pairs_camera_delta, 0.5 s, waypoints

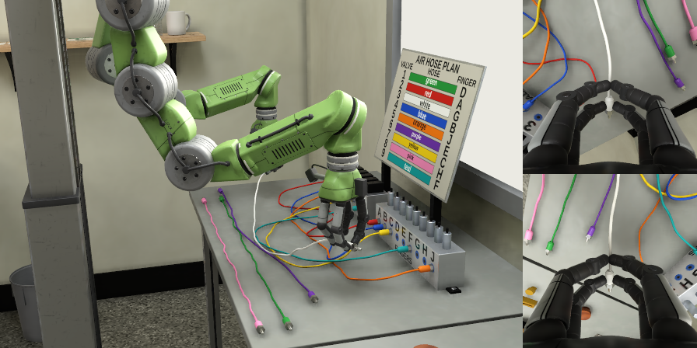R 161 132 1336, 4 96 27, 70 -22 68, 0, tips 18 -8 144, 18 6 143, -18 11 145, -18 -12 145. L 20 -15 1959, 3 96 28, -89 -10 45, 0, tips 19 7 144, 18 -6 143, -18 -11 145, -18 11 145. Base. Camera 1429, -4 -96 -28

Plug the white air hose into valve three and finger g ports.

R: position x=+71 y=+0 z=+62 rotation rx=-0.7 ry=-30.0 rz=-8.7 thumb thumb_x=+0 thumb_y=+16 thumb_z=-9 index index_x=+0 index_y=-23 index_z=-14 middle middle_x=+0 middle_y=-30 middle_z=-17 ring ring_x=+0 ring_y=+30 ring_z=-16 | L: position x=+80 y=+10 z=-8 rotation rx=+0.9 ry=+26.9 rz=+7.8 thumb thumb_x=+0 thumb_y=-16 thumb_z=-9 index index_x=+0 index_y=+23 index_z=-14 middle middle_x=+0 middle_y=+28 middle_z=-16 ring ring_x=+0 ring_y=-29 ring_z=-16 | base forward=-1 left=+0 turn_left=+0.0
